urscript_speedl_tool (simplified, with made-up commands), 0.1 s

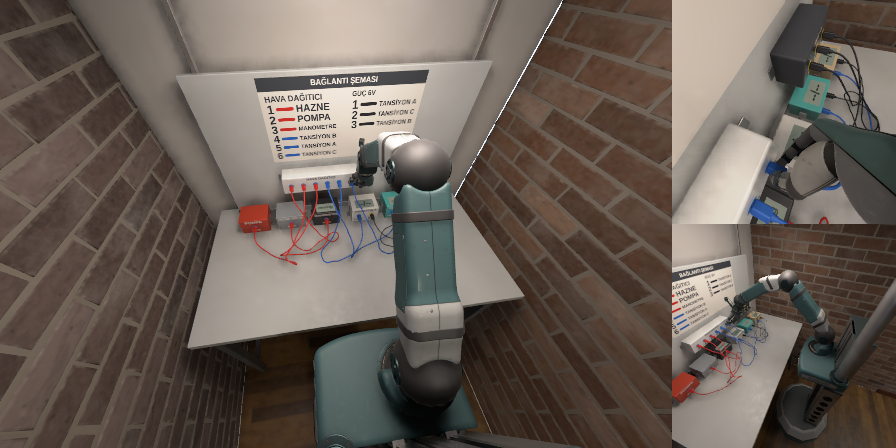R 67 605 733, -62 66 42, 76 63 13, 0, tips 14 38 123, 16 60 126, 6 46 62. Base. Head -7 50. Camera 811, 0 77 64, 100 0 0

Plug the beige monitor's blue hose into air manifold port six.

speedl(in_tool([-0.026, 0.018, -0.019, 0.00, 0.00, 0.00]), a=5)
rq_move(255)
set_thumb([0.000, 0.000, 0.000])
set_index([0.000, 0.000, 0.000])
set_middle([0.000, 0.000, 0.000])
set_base([0.000, 0.000, 0.00])
set_head([0.00, 0.00])
